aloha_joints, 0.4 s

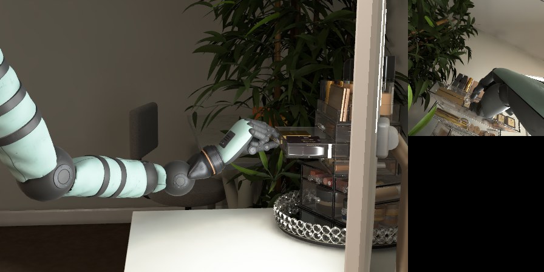R joints -50 25 60 42 29 9, 578 397 932, 95 22 -21, 22 -4 97, 0, tips 14 39 124, 21 58 125, 5 45 63, -12 42 56, -28 40 51. Torso joints 286. Camera 318 -770 1144, 9 98 -17, 100 -9 0
[-0.866, 0.437, 1.048, 0.729, 0.501, 0.158, 0.00, 0.014, 0.039, 0.124, 0.021, 0.058, 0.125, 0.005, 0.045, 0.063, -0.012, 0.042, 0.056, -0.028, 0.040, 0.051, 0.286]

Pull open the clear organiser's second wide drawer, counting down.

[-0.865, 0.438, 1.047, 0.728, 0.501, 0.157, 0.20, 0.015, 0.023, 0.124, 0.024, 0.076, 0.124, 0.005, 0.045, 0.070, -0.012, 0.040, 0.063, -0.028, 0.038, 0.057, 0.286]
